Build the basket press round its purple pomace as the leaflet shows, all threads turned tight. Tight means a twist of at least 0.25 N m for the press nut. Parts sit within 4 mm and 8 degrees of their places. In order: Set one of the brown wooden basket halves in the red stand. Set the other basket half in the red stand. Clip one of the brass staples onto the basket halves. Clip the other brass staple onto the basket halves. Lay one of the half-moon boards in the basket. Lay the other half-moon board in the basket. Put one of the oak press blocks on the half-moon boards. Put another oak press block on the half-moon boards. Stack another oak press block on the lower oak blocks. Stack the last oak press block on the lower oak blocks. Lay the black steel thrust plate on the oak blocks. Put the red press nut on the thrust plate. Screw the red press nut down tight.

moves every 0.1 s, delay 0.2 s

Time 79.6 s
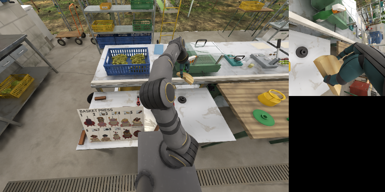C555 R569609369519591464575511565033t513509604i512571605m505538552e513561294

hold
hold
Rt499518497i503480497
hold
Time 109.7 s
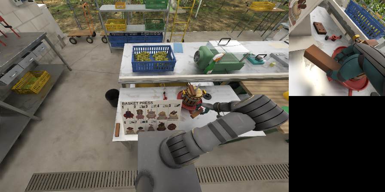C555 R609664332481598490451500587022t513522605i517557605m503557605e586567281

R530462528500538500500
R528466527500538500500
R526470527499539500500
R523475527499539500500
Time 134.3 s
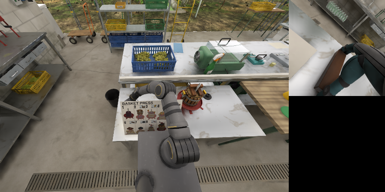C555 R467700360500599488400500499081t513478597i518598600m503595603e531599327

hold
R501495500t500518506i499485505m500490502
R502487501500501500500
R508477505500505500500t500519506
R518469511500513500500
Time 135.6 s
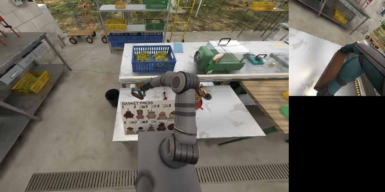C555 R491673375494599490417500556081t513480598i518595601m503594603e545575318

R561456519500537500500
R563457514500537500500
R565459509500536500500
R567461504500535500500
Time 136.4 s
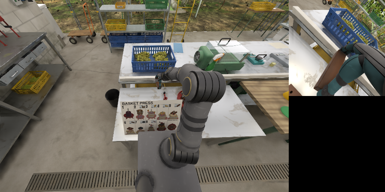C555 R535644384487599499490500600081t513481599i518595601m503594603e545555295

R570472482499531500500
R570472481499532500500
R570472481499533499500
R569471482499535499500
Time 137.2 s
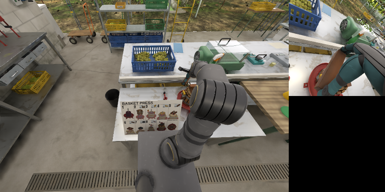C555 R582623373489599508565501576081t512481599i518595600m504595603e543549280

R543482491499537498500e490506520
R538492492499536499500
R532508493499532499500
R527526495499527499500
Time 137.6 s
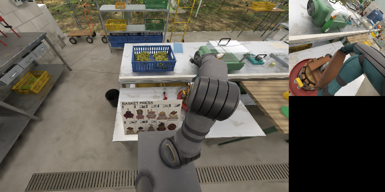C555 R599616368494599511592501540081t513481599i518595600m503594603e542549283

R521544496499521499500
R515559498500515499500
R509562498500509500500
R505556499500505500500
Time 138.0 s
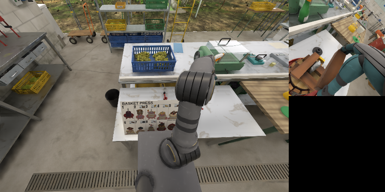C555 R608625366499599512600500509081t513481599i518595600m504594603e539554294

R502539499
R501521500
Rt500515505
hold
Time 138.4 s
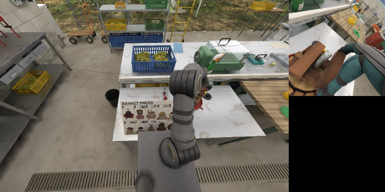C555 R610643366500599512600500502081t513481599i518595600m504594603e537561305

hold
R501505502501500500500
R501511505
R502516505501500501500
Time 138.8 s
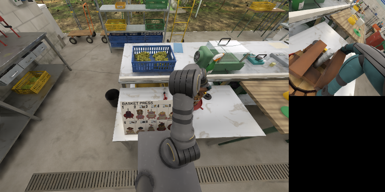C555 R610644366500599512600500502081t513480599i518595601m504594603e537562306

R501515504501499501500
R501510502
hold
hold
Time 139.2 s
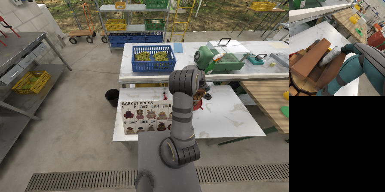C555 R610649368499599513600501503081t513480599i518595601m504594603e538564308

hold
Rt498508503i499493503m500494502
Rt499500500i500500501m500500501
Rt500499499i500501499m500501499
Rt499498499i500500499m500501498
Rt499498499i500500499m500502498
Rt500497498i500502498m500502498
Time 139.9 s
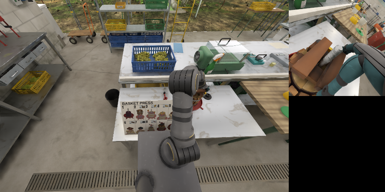C555 R610650368499599514600501503081t513479598i518598600m503596602e538564309

Rt499494495i500507495m500509494
Rt500495495i500507495m500507495
R500500500t500499498i500504497
hold
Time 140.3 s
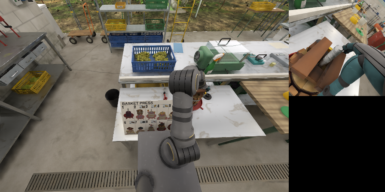C555 R610650368499599514600501503081t512474594i518602596m503602598e538564309

hold
Rt500501501
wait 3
R500489499
R501479497
R502473497500495500500
R503476497500490501500
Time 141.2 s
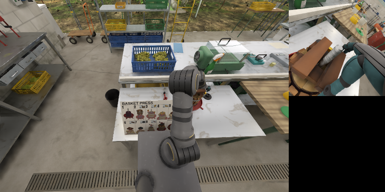C555 R610649367499599513600501503081t513474594i518604594m503604596e538564308

R504481499500481501500
R506483500500475502500
R508480501499470502500
R510477500499469501500
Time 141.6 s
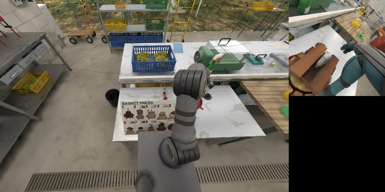C555 R611641367497599513599502514081t513474594i518604594m503604596e541559302

R510475500500472500500
R509478499500477500500
R506485500500486500500
hold
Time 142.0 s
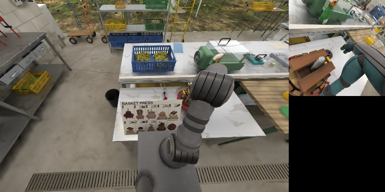C555 R614634366491599510588503547081t513474594i518604594m503604596e550554293

hold
hold
hold
B502496500
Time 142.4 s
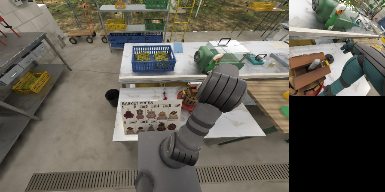C555 R615630366490599509582503558081t513474594i518604594m503604596e553553290

B506485499
R502500501 B512470498
B517457496
B519452496
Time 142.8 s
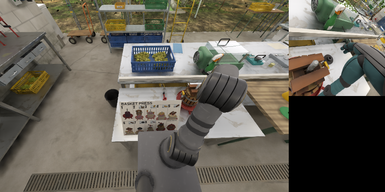C555 R616630367490599509582503558081t513474594i518604594m503604596e553553290

B518454496
B514464498
B508478499
hold
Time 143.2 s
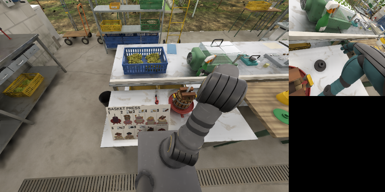C555 R615630366490599509582503558081t513474594i518604594m503604596e551553289

hold
hold
hold
hold
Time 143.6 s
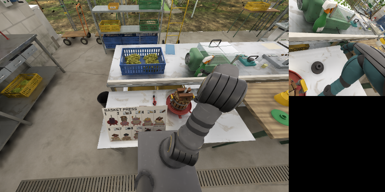C555 R615630366490599509582503558081t513474594i518604594m503604596e554553290

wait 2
Ri500500501
Rt500503503i500496504m500498502
Rt502508506i500491507m500493505
Rt501512507i500487508m500488507
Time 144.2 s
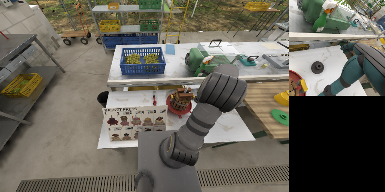C555 R615630366490599509582503558081t513474594i518604594m503604596e553553290

Rt501512506i500489506m500488507
Rt501508504m500491505
hold
Rt499502501m500498501
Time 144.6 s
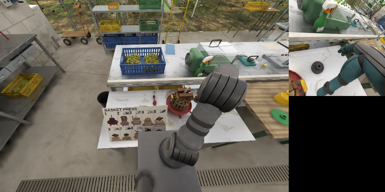C555 R615630366490599509582503558081t514485601i518593603m503594603e553553290

hold
R504505503500498500500t498506501i500489501m500494500
R512515507499494499500t499511501i500484501m500489500
R521528513498487498500t499513501i500485501m500488500
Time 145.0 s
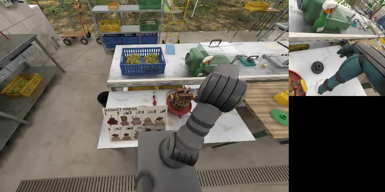C555 R615630366490599509582503558081t514489603i518589604m503589605e553553290

R530542518497481497500t500512500i500494500m500488500
R534552522497475497500t500503500i500497500m500499500
R534559524497471496500t500510500i500492500m500497500
R530563523498467496500t500501500i500499500m500499500
